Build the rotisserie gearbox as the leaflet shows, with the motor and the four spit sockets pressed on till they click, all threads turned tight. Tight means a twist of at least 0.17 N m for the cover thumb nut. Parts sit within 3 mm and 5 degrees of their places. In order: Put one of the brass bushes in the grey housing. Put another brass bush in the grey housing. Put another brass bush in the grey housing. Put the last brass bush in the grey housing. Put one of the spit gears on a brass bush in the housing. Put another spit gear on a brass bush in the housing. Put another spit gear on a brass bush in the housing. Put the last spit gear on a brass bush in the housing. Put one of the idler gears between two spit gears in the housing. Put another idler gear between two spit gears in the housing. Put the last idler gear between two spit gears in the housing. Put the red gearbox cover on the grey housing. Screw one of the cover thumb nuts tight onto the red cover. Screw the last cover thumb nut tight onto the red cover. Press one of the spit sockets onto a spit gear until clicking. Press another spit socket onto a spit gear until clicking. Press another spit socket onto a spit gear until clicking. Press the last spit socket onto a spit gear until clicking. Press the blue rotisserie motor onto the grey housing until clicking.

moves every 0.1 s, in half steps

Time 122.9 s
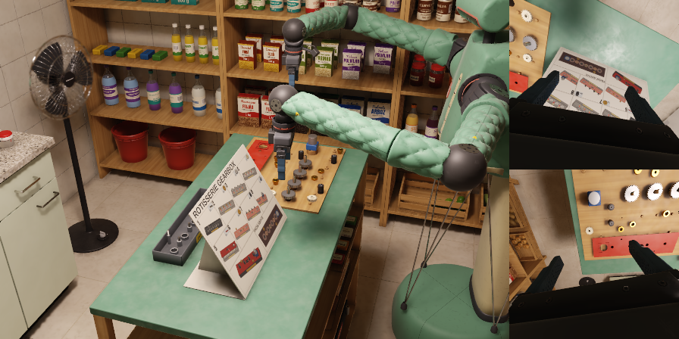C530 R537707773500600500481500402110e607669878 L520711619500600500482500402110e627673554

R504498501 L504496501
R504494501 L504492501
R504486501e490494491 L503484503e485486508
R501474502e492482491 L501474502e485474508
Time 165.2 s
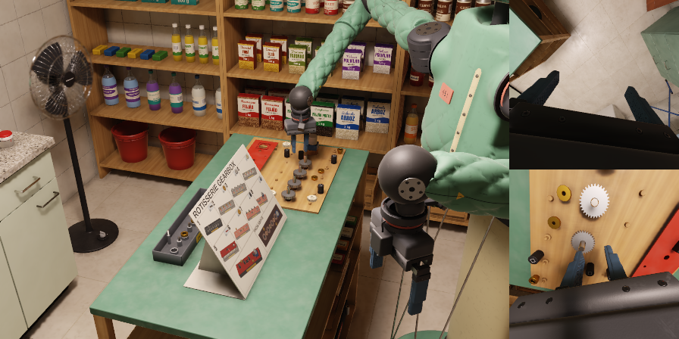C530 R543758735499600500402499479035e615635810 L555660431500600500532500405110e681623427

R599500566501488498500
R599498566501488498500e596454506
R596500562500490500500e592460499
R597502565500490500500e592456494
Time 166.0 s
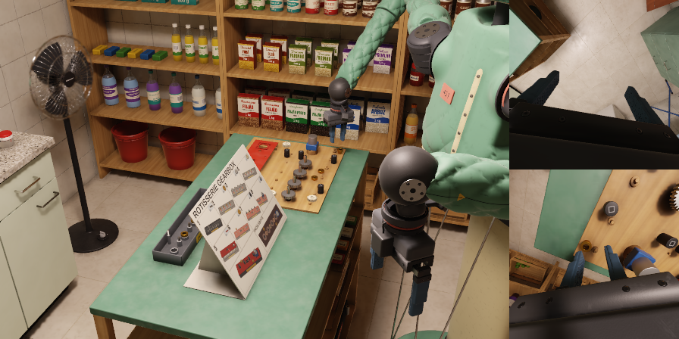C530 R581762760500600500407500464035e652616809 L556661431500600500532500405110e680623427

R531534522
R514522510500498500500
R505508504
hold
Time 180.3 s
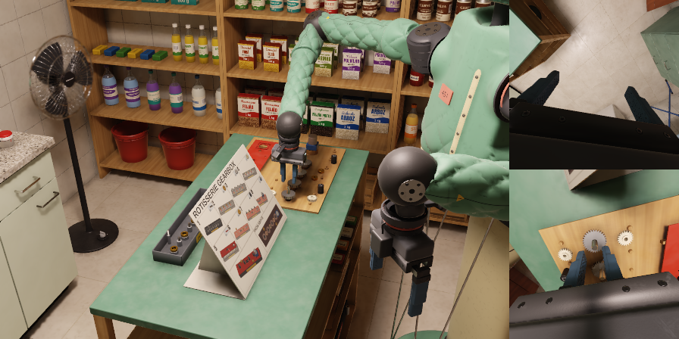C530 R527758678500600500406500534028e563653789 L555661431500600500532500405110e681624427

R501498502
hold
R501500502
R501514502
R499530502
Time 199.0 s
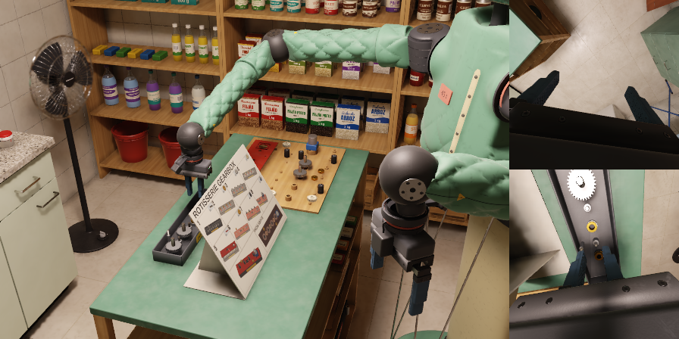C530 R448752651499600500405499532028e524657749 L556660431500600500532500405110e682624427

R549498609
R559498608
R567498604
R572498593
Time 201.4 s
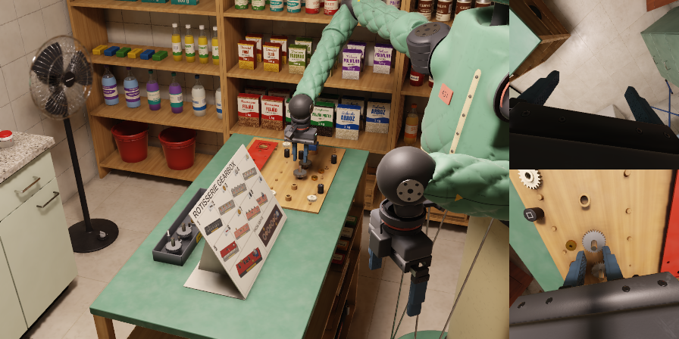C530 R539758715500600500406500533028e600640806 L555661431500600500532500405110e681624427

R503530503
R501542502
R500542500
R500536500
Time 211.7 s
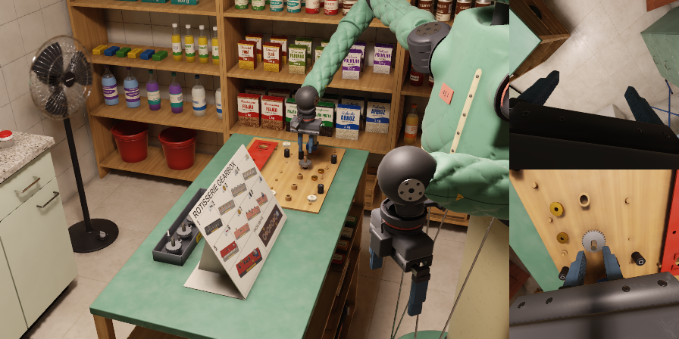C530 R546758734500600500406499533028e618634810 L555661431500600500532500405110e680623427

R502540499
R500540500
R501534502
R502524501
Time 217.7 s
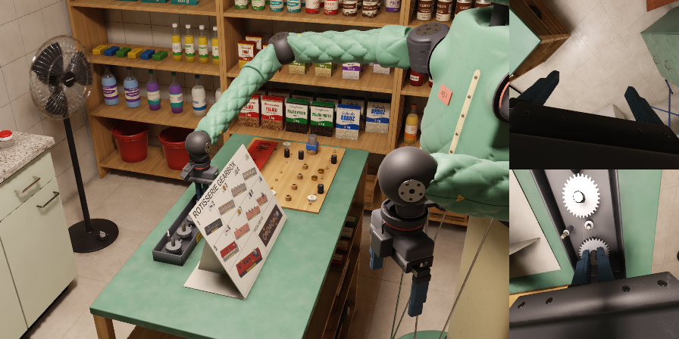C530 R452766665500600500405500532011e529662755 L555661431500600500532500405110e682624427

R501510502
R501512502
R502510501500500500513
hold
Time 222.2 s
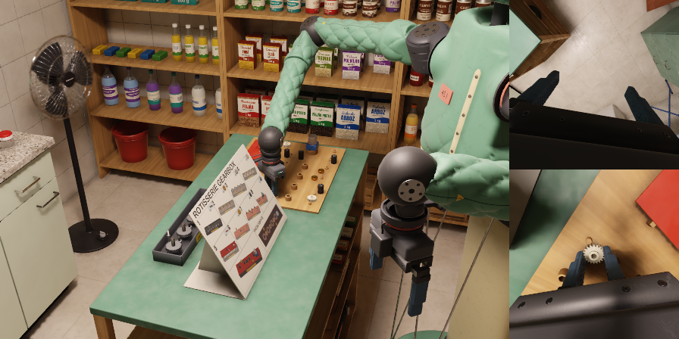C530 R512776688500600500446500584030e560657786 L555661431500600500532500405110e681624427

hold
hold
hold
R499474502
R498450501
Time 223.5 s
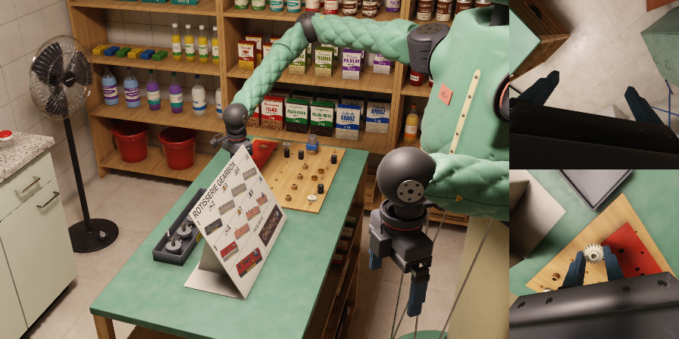C530 R480754689501600500433501574030e555652783 L555661431501600500532500405110e681624427

R399496469501480502500
R409496449499480502500
R418496431499478502500
R426498419499478502500e420516413
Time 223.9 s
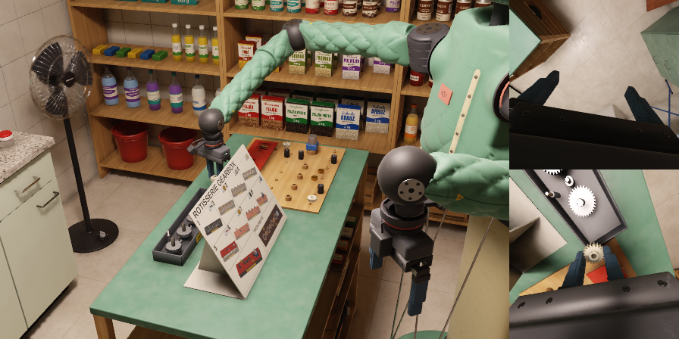C530 R461754678500600500422500563030e541655771 L555661431500600500532500405110e681624427

R438496408499480502500e420514407
R447496405499482502500
R455498401500482500500
R460496398500482500500
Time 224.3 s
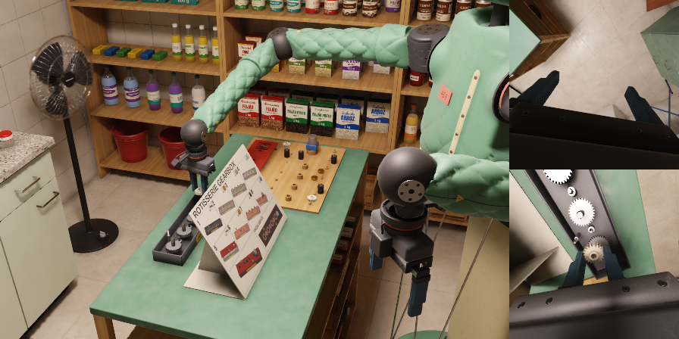C530 R450754657501600500414501552030e527657753 L555661431500600500532500405110e682624427

R466496400499484502500
R466498398499484502500
R466500398499484502500e444514389
R466502398500482500500
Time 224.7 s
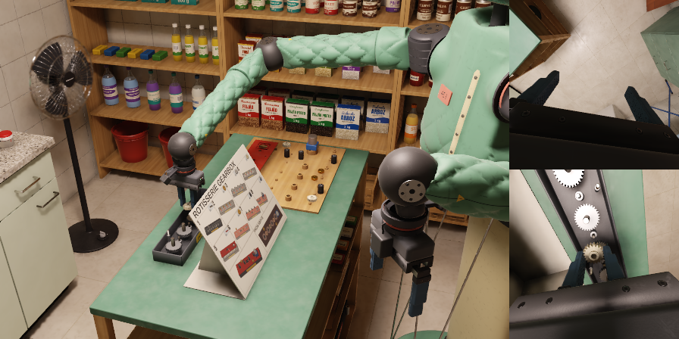C530 R442754635500600500409500541030e517660735 L555661431500600500532500405110e682624427

R467506402499484502500
R470514414499486502500
R479520437499490502500
R488522463500494500500
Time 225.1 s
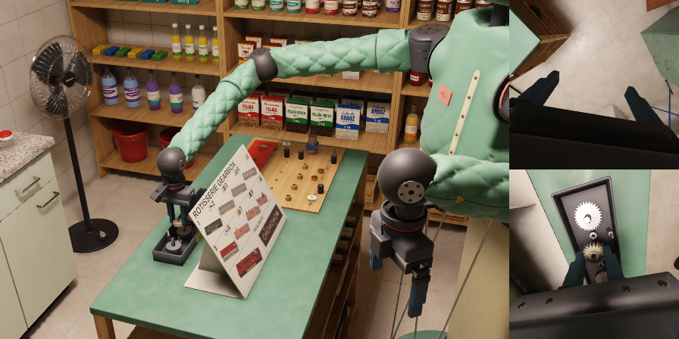C530 R437758619500600500406500533030e510663717 L555661430500600500532500405110e682624427

R495514488
R501502498499498502500
hold
hold
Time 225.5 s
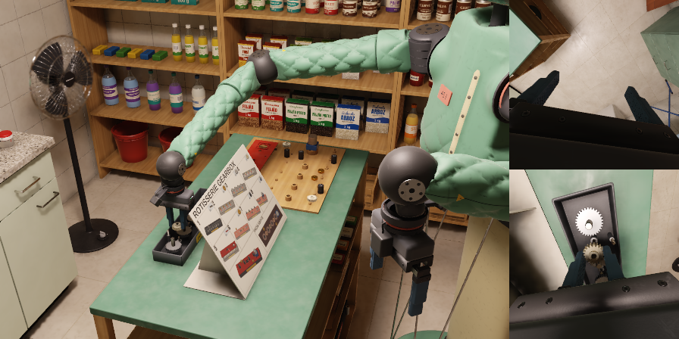C530 R436759617500600500405500532030e509664715 L555660431500600500532500405110e682624427

R501520502
R501542502
R501546502
R501532502
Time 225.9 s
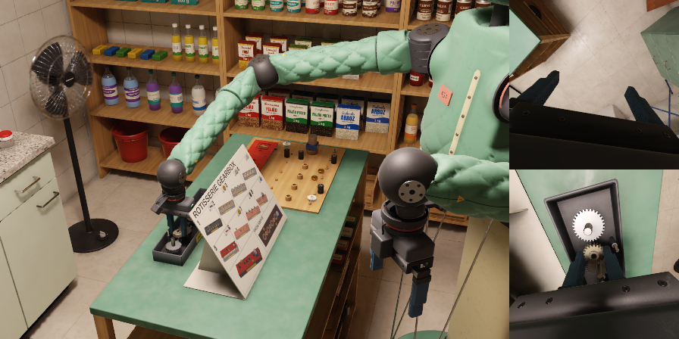C530 R436766617500600500405500532030e510667713 L555661431500600500532500405110e682624427

R501522502
R503518503
R503508503
hold
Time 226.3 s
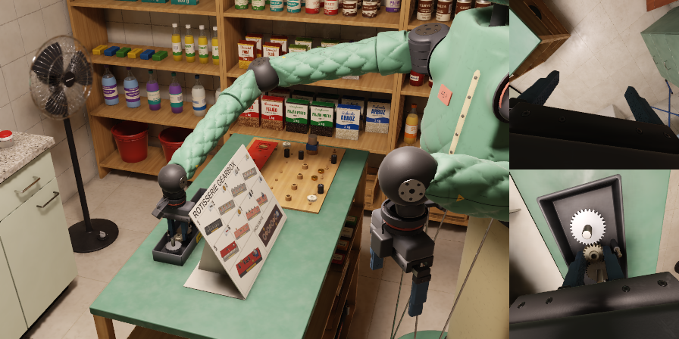C530 R436770618500600500405500532030e510670712 L555661431500600500532500405110e682624427

hold
hold
hold
R501496502
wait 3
R501502502
R501508502500500500510
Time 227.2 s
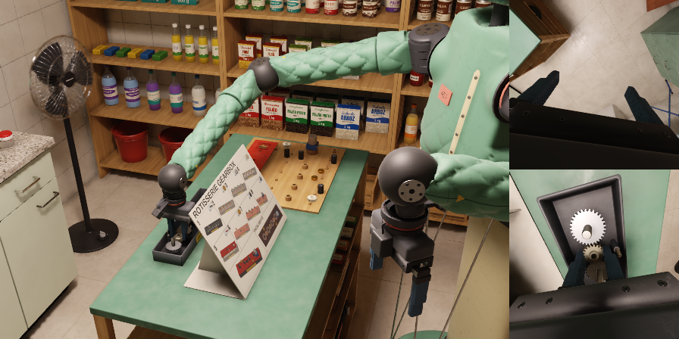C530 R436770618500600500405500532030e510670712 L555661431500600500532500405110e682624427

R501508502500500500506
hold
hold
R501494502
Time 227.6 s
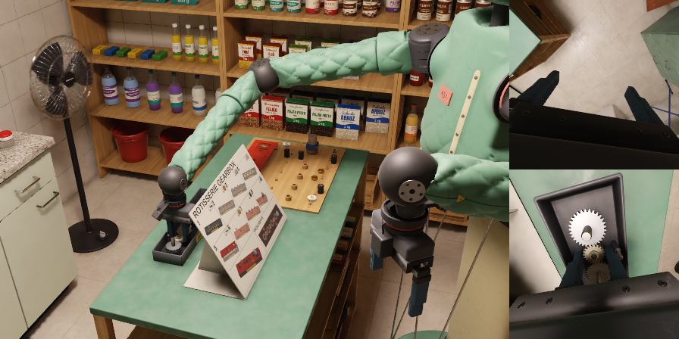C530 R436772618500600500405500532036e510670712 L555661431500600500532500405110e682624427

R501474502
R503450509500500500509
R514438536
R528440567
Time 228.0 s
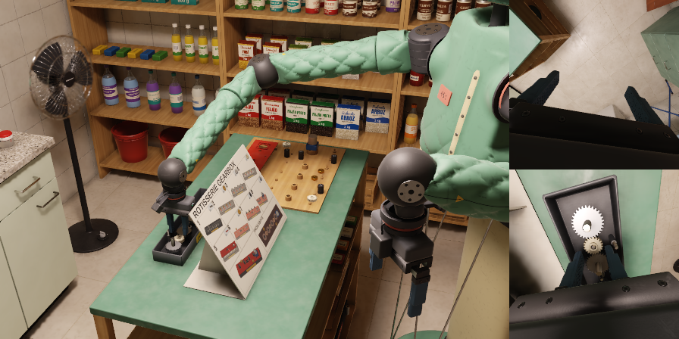C530 R437764620500600501405499532044e510666717 L555661431500600500532500405110e682624427

R537458593e523474576
R540476602498498499500e530482580
R542492609e535490579
R542498609
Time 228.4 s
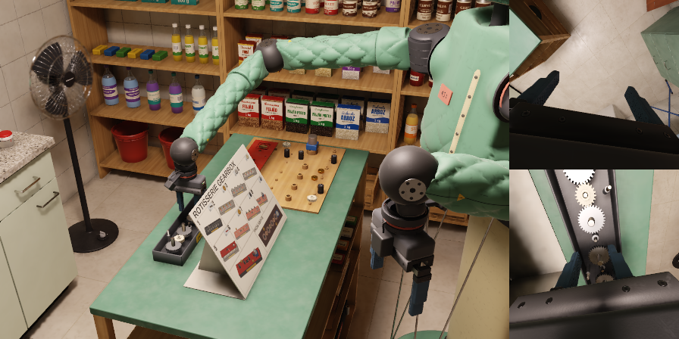C530 R445758640499600500405499531045e518661737 L556660431500600500532500405110e682624427

R543498607501498498500
R543498607
R543498607
R544498611
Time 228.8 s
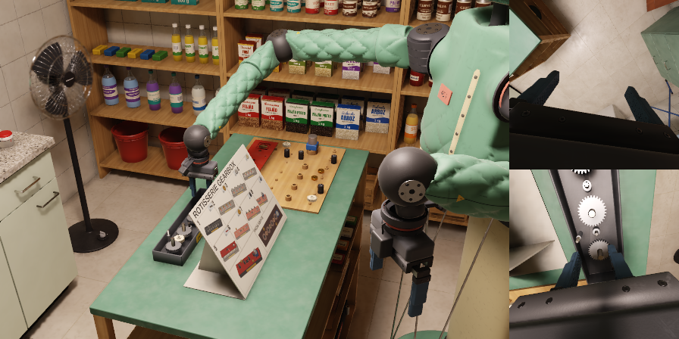C530 R453758661500600500405500530045e529659755 L555661431500600500532500405110e682624427

R544498609500498500500
R542498609e552484564
R547500608
R550498605
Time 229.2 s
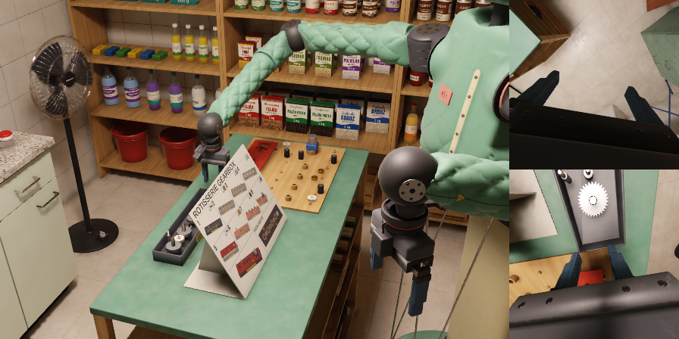C530 R461758681499600500404499529045e542655772 L555661431500600500532500405110e682624427

R559498595501498498500
R570498588
R587498572500498500500
R600498555500498500500
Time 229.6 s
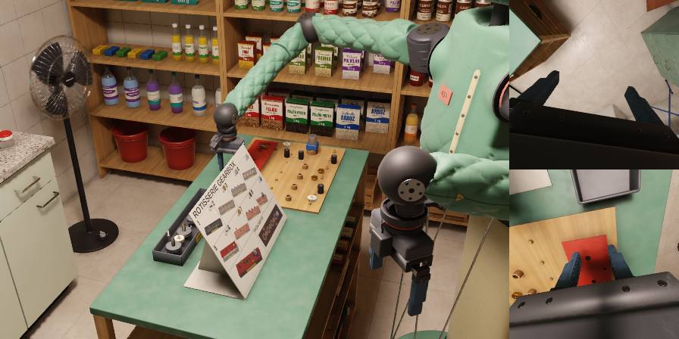C530 R474758700500600500404500528045e558652785 L555661431500600500532500405110e681624427

R609498527
R611498504501498498500
R612498482
R608498466500498500500
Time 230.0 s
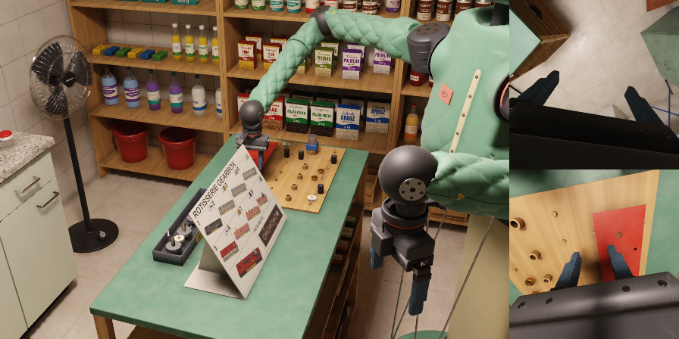C530 R499758704500600500404500527045e570649794 L556660431500600500532500405110e681624427

R608498453500498500500e507496504
R602498447
R600498445499498498500
R603500443
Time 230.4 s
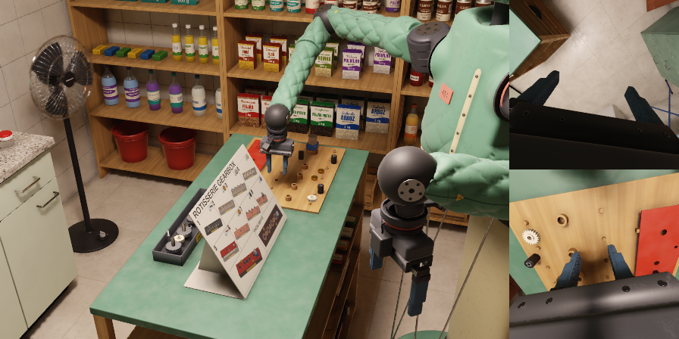C530 R520758693500600500403500525045e573649795 L555661431500600500532500405110e681623427

R603502443
R598508446500498500500
R593522449
R583534454
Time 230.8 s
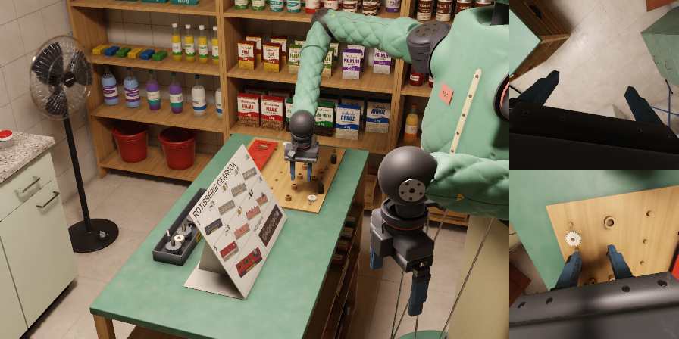C530 R540760682500600501403500524045e570653793 L555661431500600500532500405110e681623427

R557540469e462528474
R529536486e468516480
R509522497e479510485
hold
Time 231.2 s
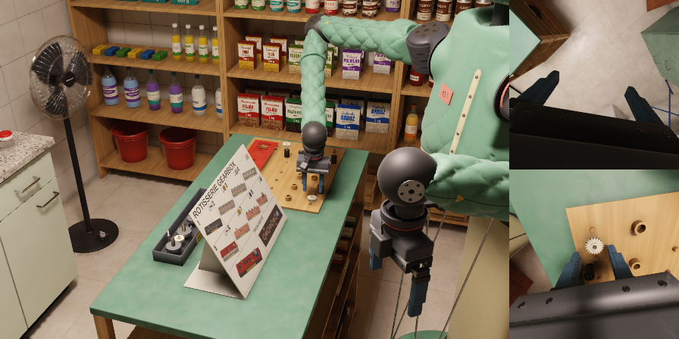C530 R548767677500600500403500524045e564657789 L555661431500600500532500405110e681624427

hold
R503498503
hold
hold
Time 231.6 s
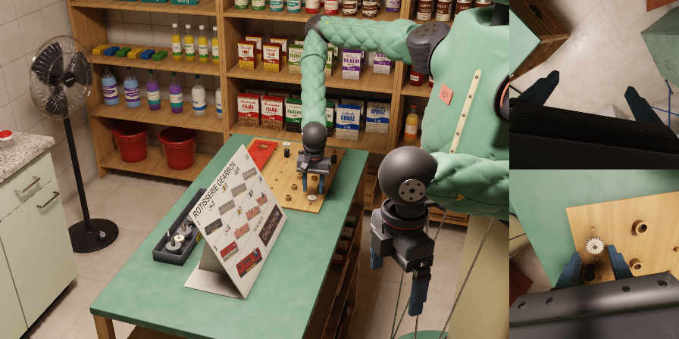C530 R548768677500600500403500524045e564657789 L555661431500600500532500405110e681624427

hold
R499500502
hold
hold
hold
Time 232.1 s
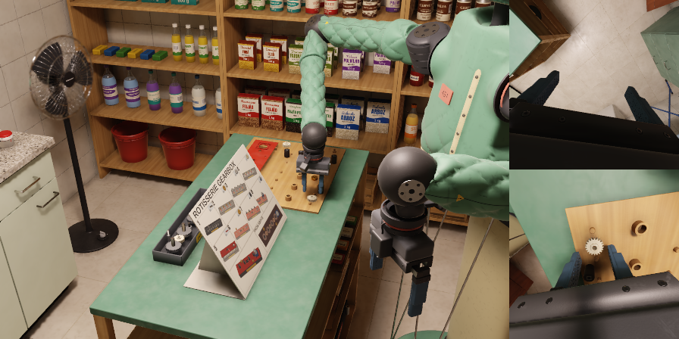C530 R547768677500600500403500524045e564657789 L555661431500600500532500405110e681624427

R501518502500498500500
R501536502
R501540502
R502530501
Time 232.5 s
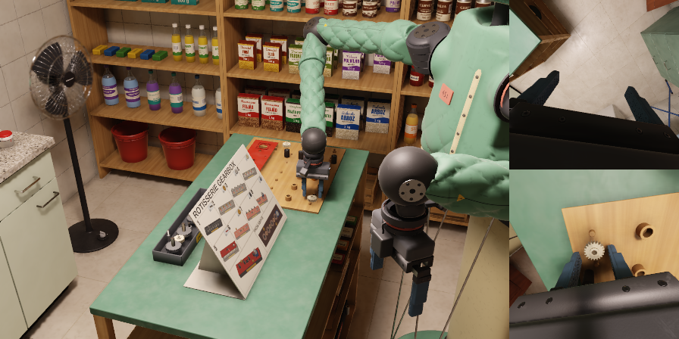C530 R547774678500600501403500523045e563659788 L555661431500600500532500405110e681624427

R501516502
hold
hold
R501498502499500502460
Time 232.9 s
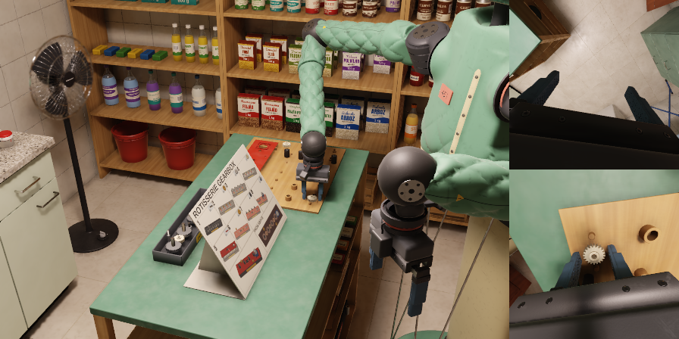C530 R547776678500600501403500523045e562660787 L555661431500600500532500405110e681624427

R501498502499500502460
R502498501500500500460
R502498501500500500463
hold
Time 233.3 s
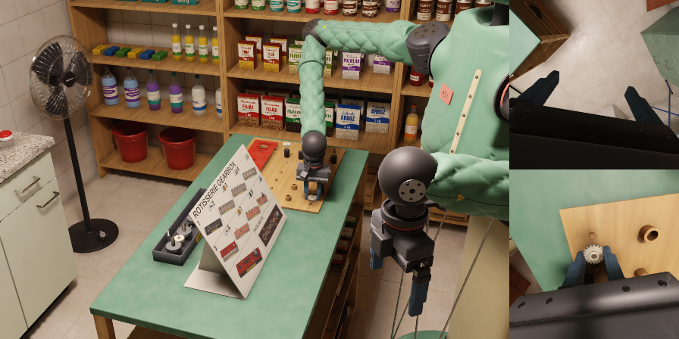C530 R547776678500600500403500523030e562660787 L555661431500600500532500405110e681624427

hold
hold
hold
R501476502
R499450504
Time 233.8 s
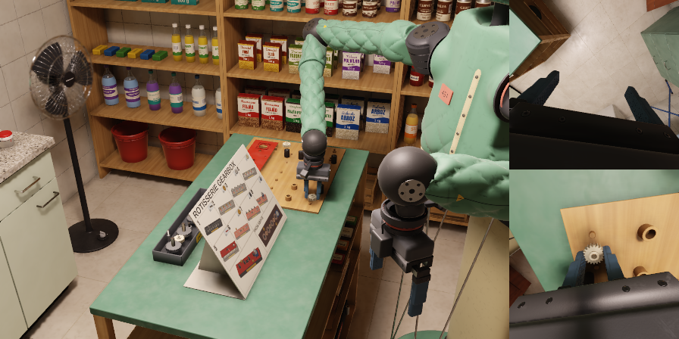C530 R547773678500600500403500523030e563660788 L555661431500600500532500405110e681624427

R486424511
R470416518
R446424534
R426438544
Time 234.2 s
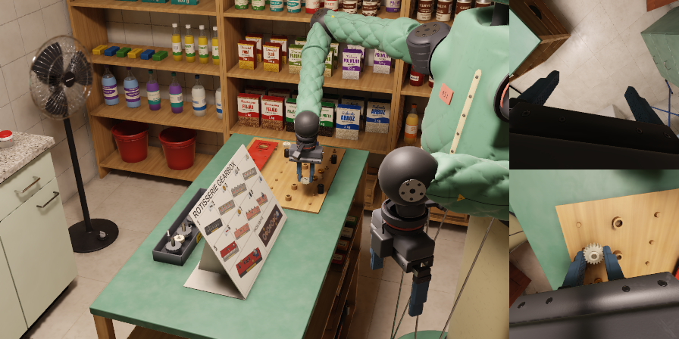C530 R541759681499600500403499523030e570652793 L555661431500600500532500405110e681624427

R413462553500502500500
R408480556
R404490557500502500500
R405496557500502500500
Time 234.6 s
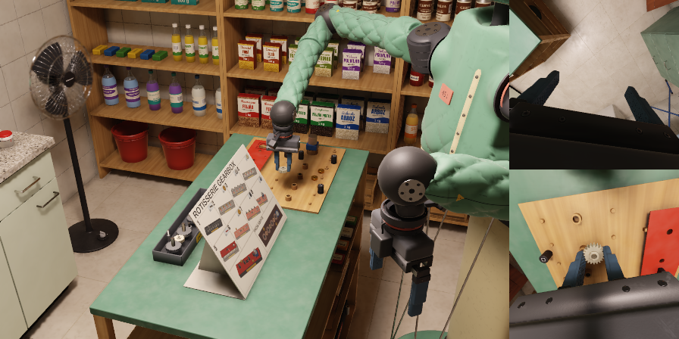C530 R520753693500600500403500525030e574649796 L555661431500600500532500405110e681624427

R404498557500502500500
R404498555e478496489
R400496547499502502500
R397496538
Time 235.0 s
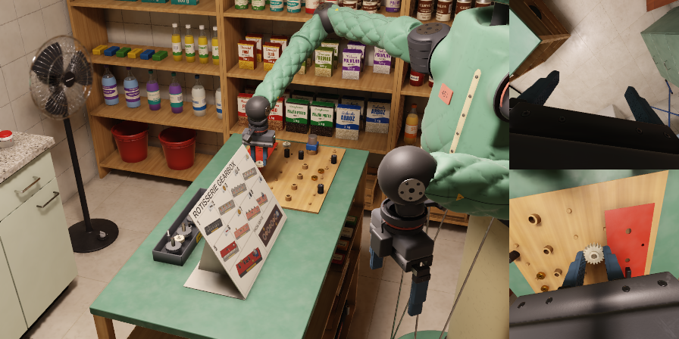C530 R499753704500600500403501526030e572647795 L555660431500600500532500405110e681624427

R397500521502502501500
R393498503502504501500
R398498478
R404498457499502502500e414516439
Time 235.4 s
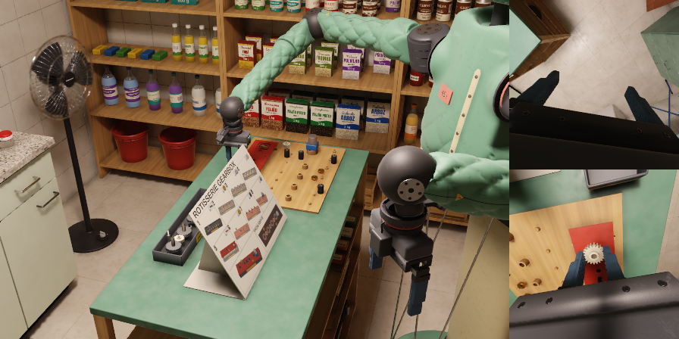C530 R480754704501600500404501528030e561650788 L555661431500600500532500405110e681624427

R417496435499502502500
R428494422
R442496409
R452498404499502502500
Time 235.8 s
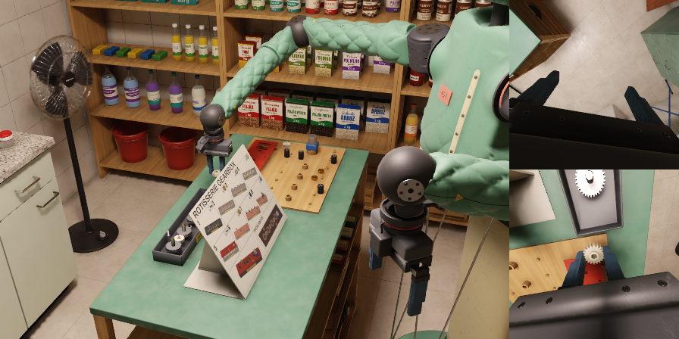C530 R464754688501600500404501529030e546653775 L555661431500600500532500405110e681624427

R457498399
R462498399500502500500e422512412
R462496399500502500500e425510408
R460496398
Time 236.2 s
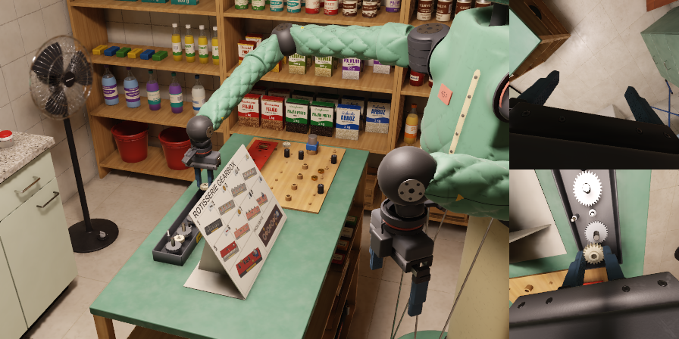C530 R455754667501600500405501530030e531655759 L555661431500600500532500405110e682624427

R461498401499502502500
R461502401
R464508405499502502500
R468514413
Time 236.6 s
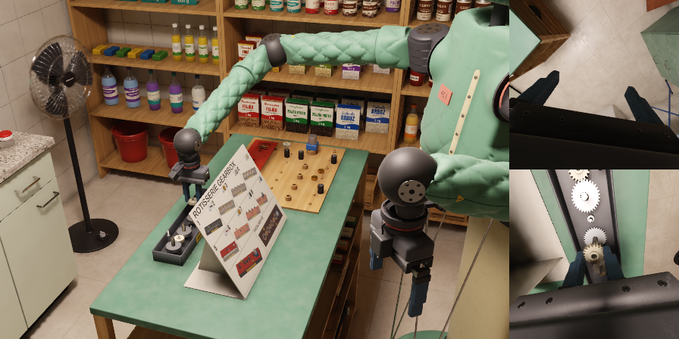C530 R446755644500600500405500532030e520659742 L555661431500600500532500405110e682624427

R475518438
R486522464
R495516488
R500504500
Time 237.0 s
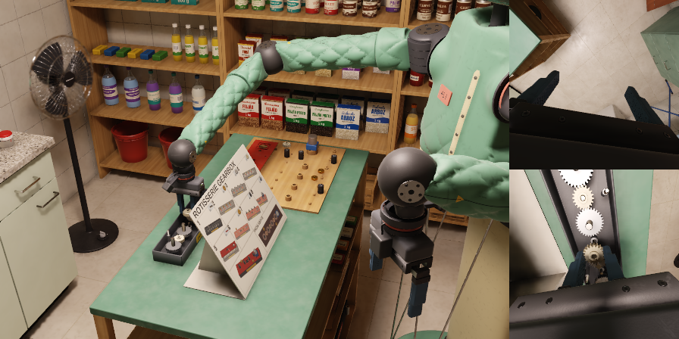C530 R443759636500600500405500532030e516662733 L555661431500600500532500405110e682624427

hold
hold
R502520501
R500540500
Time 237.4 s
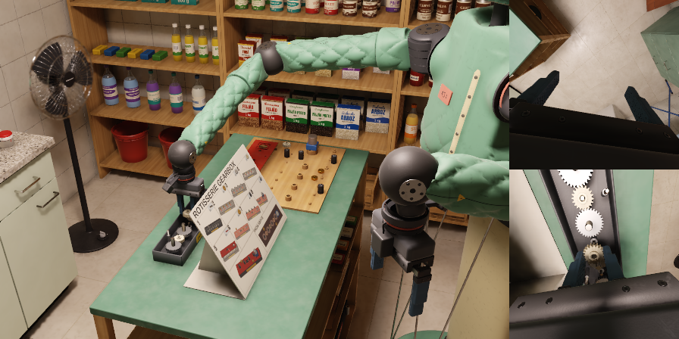C530 R443762636500600500405500532030e516663733 L556661431500600500532500405110e682624427

R502546501
R499532502
R503526505
R501518504
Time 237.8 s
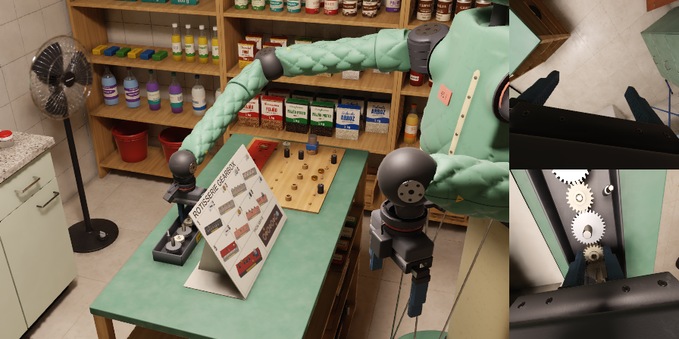C530 R443769636500600500405500532030e516667731 L555661431500600500532500405110e682624427

R501508502
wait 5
R502496501
hold
hold
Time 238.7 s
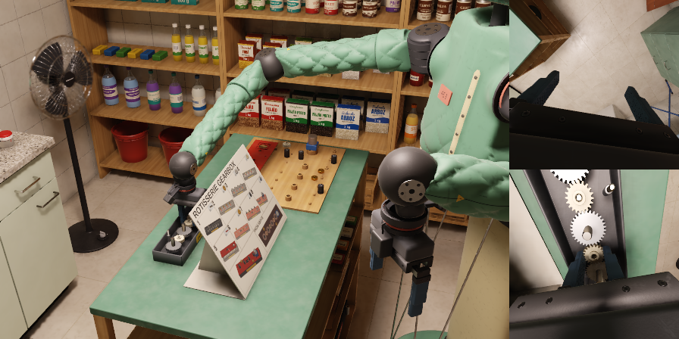C530 R443770636500600500405500532030e516668730 L555661431500600500532500405110e682624427

R501504502
R501510502500500500510
R501508502500500500506
hold
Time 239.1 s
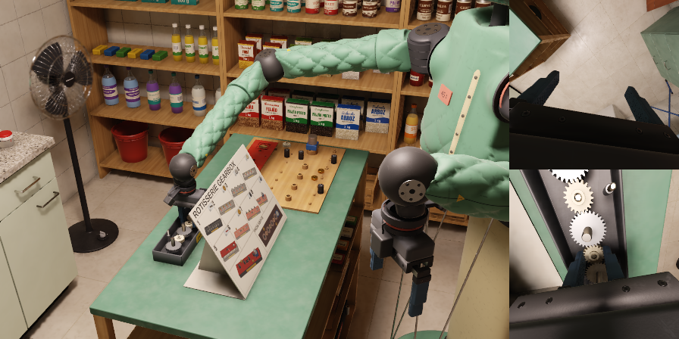C530 R443771636500600500405500532030e516668730 L555661431500600500532500405110e682624427

hold
hold
hold
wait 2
R502494501
